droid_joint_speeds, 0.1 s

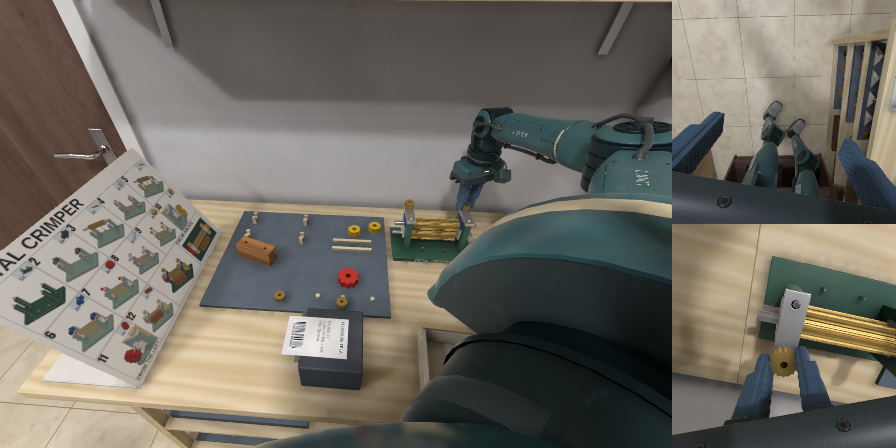R joints 56 84 -71 53 -83 76 167, 328 -711 129, 0 0 -100, 35 94 0, 22. L joints 101 77 -87 121 -81 100 -105, 359 329 299, 0 0 -100, 49 -87 0, 110. Torso joints 506. Base. Head -42 41. Camera 91 -56 592, 56 -51 -66, -67 -74 0

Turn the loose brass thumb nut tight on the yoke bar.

[-0.05, 0.05, 0.02, 0.06, 0.02, -0.02, -0.81, 0.70, 0.00, 0.01, 0.00, 0.00, 0.00, 0.00, -0.01, 0.00, 0.000, 0.000, 0.000, 0.00, 0.00, 0.00]
